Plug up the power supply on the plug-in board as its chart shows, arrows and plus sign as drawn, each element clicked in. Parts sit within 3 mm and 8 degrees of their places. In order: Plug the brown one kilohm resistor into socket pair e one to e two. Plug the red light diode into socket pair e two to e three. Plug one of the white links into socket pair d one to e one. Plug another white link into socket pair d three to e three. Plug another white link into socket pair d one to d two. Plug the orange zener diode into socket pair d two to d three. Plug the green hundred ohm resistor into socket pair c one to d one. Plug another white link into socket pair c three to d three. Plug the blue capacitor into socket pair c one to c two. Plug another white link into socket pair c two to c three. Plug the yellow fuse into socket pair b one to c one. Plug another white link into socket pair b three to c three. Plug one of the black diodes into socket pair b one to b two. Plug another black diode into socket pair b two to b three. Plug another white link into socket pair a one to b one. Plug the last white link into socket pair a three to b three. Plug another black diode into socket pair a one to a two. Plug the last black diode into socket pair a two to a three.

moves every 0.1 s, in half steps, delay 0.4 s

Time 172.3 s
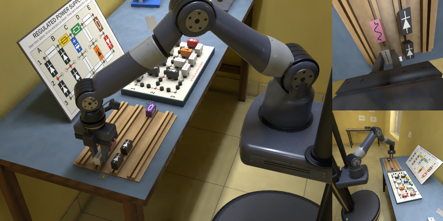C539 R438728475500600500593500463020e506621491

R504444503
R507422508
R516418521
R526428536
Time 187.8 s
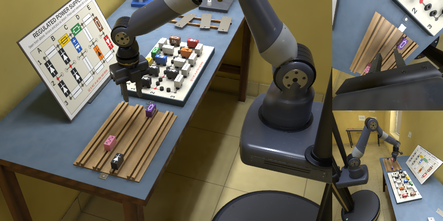C539 R459709520500600500589500546036e527600514

R487498423498538501500
R487500423500538500500
R486500421500540500500
R485502422498540501500
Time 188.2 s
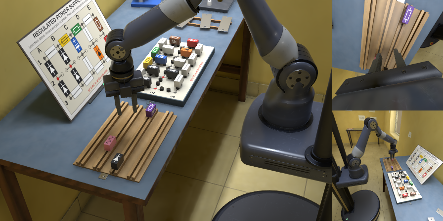C539 R457709505500600500598500522036e525601506

R487510423498540501500
R489522431500534500500
R490534444501528502500
R493538463499520503500
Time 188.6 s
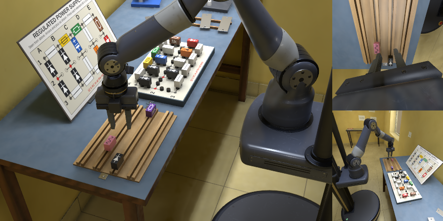C539 R453710485500600500599500489036e523603499

R499532482
R502520495
hold
R501500502500500500500
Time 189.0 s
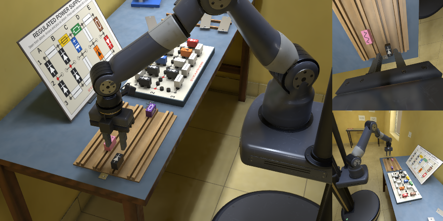C539 R450715471500600501594500466036e518608491

hold
hold
hold
R503516501
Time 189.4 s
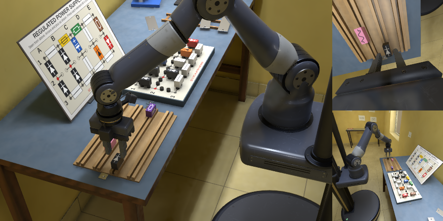C539 R450719470500600500593501464036e516610489

R503534501500500500492
R503542501
R503536501
R502520504
R501504502
hold
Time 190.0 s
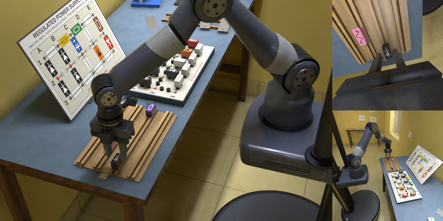C539 R450723470500600500593500464031e514612489

R503498501500500500482
hold
hold
hold
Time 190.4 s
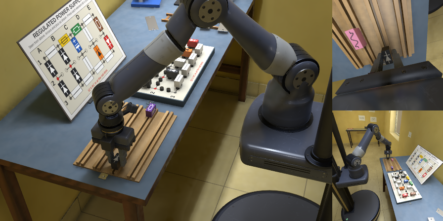C539 R450728470500600500593500464028e512614488

hold
R501488502
R501472502
R504446503
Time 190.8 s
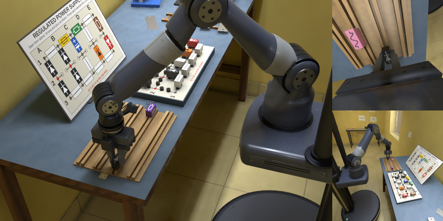C539 R450728470500600501593500464019e512614488

R506426506500498500500
R511420519500490500500
R516428534500482500500
R523452551499474498500
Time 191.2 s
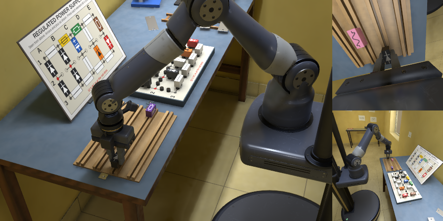C539 R450727470500600501593500464019e513613489

R526476564499468498500
R530492572500464500500
R532496571500462500500
R533498573500462500500
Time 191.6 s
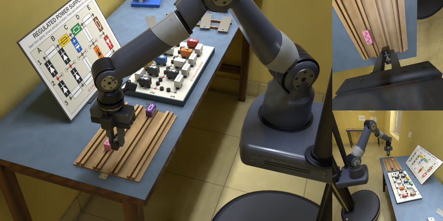C539 R452710474500600500595501470019e521605492

R531498574500462500500
R531498574500462500500
R531498574502462499500
R530500572502462499500
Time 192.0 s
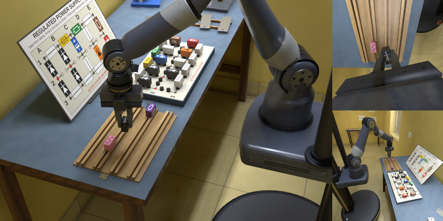C539 R458707488500600500600500496019e527600499

R531500574500460500500
R531498574500462500500
R531498574500462500500
R532500571502462499500
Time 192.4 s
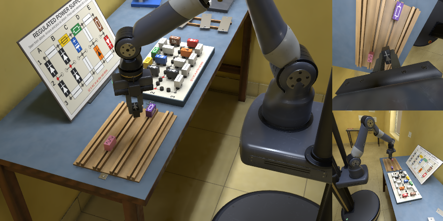C539 R464707504500600500597500524019e531596506

R531498574502460499500
R531498574500460500500
R531500574500462500500
R532500571500462500500
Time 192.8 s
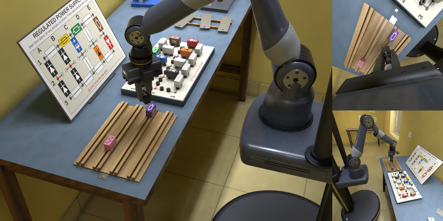C539 R469707518500600500588501548019e535594512

R529500571500462500500
R529504571502462499500
R527514567502466499500
R522532549500474500500
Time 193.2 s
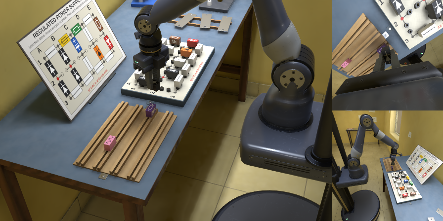C539 R477707536500600500568501574019e539593518

R516548534500480500500
R508544519
R504532507
R503514501
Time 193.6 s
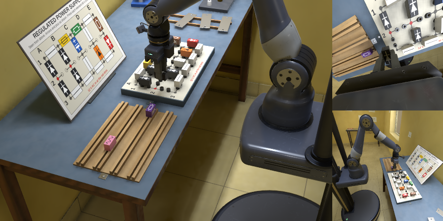C539 R482708549500600500548500588019e540594524

R502504499500498500500
hold
R502498499500500500500
R502500499
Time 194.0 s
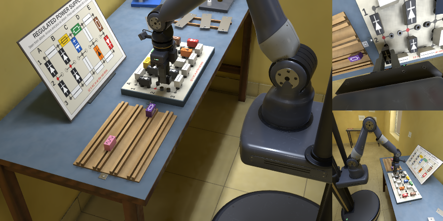C539 R484717556500600500537500593019e536597529

R500506500
R500514500
R500518500
R500522500
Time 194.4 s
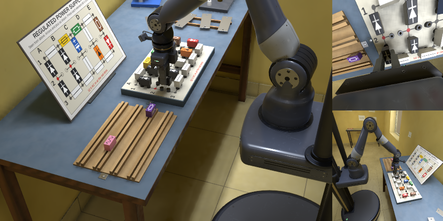C539 R485718556500600500537500593019e536597529

R502528499
R502530499
R503526501
R503524501
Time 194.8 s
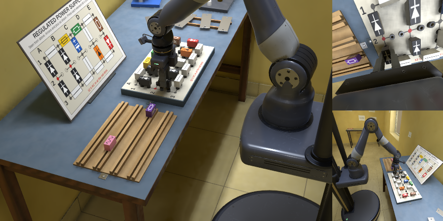C539 R484721556500600500537500593019e534598530

R503510501
R503496501
R503492501
hold
